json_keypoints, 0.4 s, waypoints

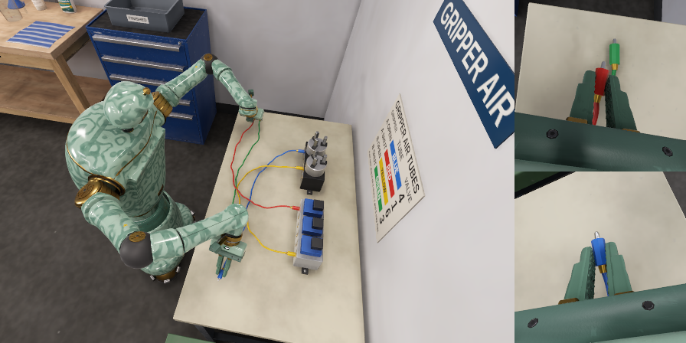R 557 -345 65, -11 -60 -79, -99 16 1, 14. L 515 441 58, 5 60 -80, 100 -9 -1, 13. Base. Camera 685 -612 1004, -8 60 -80, 98 19 5
{"right": {"points": [569.3, -272.2, 159.5, 573.1, -347.4, 64.5, 540.0, -342.1, 64.9]}, "left": {"points": [508.5, 368.9, 153.9, 531.3, 439.4, 58.0, 498.3, 442.5, 58.2]}, "base": [0.0, 0.0, 0.000]}

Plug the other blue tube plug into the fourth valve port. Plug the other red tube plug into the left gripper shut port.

{"right": {"points": [636.7, -250.8, 194.4, 669.7, -316.3, 98.9, 650.9, -323.1, 99.1]}, "left": {"points": [589.5, 339.3, 192.4, 631.1, 399.0, 96.5, 613.3, 408.0, 96.4]}, "base": [0.1, 0.0, 0.000]}
